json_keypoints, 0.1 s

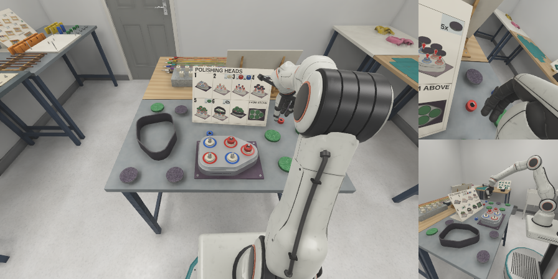R 697 -224 125, -1 1 -100, 62 -79 -2, 45, tips 21 33 176, 33 100 178, 9 100 178, -14 57 94, -30 56 84. Base. Camera 20 154 713, 66 -2 -75, -3 -100 0
{"arm": {"points": [699.0, -225.8, 245.0, 677.2, -198.5, 125.7, 717.6, -249.8, 124.4], "thumb": [21.3, 33.1, 176.5], "index": [33.5, 99.9, 177.5], "middle": [8.5, 99.7, 177.6], "ring": [-13.9, 56.7, 94.1], "little": [-30.2, 55.8, 84.2]}, "base": [0.0, 0.0, 0.000]}

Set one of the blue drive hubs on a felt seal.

{"arm": {"points": [722.3, -270.7, 229.9, 701.3, -244.9, 110.1, 741.8, -295.5, 109.7], "thumb": [21.4, 33.2, 176.5], "ring": [-14.0, 56.6, 94.2], "little": [-30.4, 55.7, 83.5]}}
